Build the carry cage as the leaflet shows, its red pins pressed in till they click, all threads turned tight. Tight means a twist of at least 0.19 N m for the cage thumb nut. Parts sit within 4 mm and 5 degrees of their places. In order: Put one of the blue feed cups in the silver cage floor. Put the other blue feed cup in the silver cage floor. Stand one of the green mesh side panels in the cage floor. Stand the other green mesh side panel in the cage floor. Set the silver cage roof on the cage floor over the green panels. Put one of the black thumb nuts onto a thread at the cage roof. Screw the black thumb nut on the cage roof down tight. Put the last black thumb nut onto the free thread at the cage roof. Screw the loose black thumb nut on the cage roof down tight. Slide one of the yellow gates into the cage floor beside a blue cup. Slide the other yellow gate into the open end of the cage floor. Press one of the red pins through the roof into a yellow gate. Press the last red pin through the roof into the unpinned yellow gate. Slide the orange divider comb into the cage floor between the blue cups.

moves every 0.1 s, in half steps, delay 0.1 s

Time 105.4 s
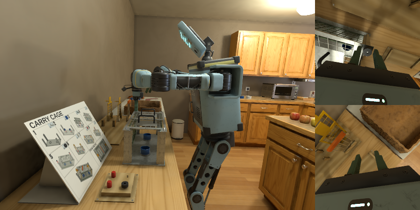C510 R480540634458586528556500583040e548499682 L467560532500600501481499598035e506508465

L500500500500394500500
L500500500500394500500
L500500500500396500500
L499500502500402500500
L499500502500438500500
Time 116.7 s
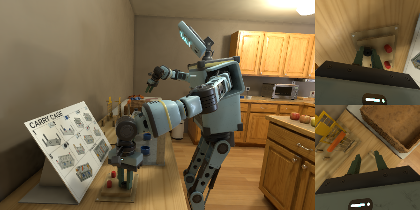C510 R480540634458586528556500583040e548499682 L477599385498600501407498537023e546521411

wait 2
L500494500
L502484501
L504470505500496500500
L508460511500492500500e519472483
L519450528500486500500
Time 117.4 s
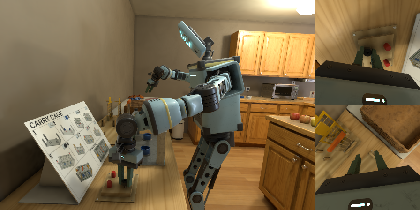C510 R480540634458586528556500583040e548499682 L477595386498600501407498536022e548519410

L531444544501478498500
L540440556501470498500
L546440562501466498500
L547440564502464501500
L546438566502464501500
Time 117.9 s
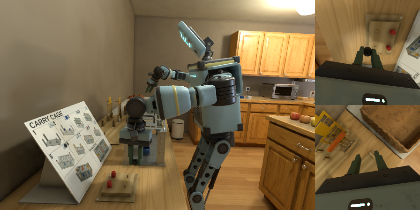C510 R480540634458586528556500583040e548499682 L486581398499600501401499514022e561511402

L547440564501464498500
L546438566501464498500
L546438566501464498500
L544440565501464498500
L545446563503466499500
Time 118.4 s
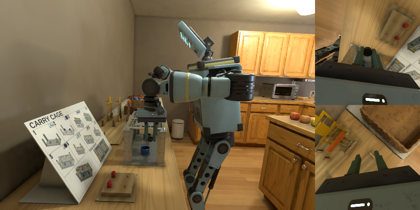C510 R480540634458586528556500583040e548499682 L498564415498600501402498481022e574507399

L543452562503466499500
L541468559501468498500
L537486552501472498500
L526496539500478500500
L516500525500486500500
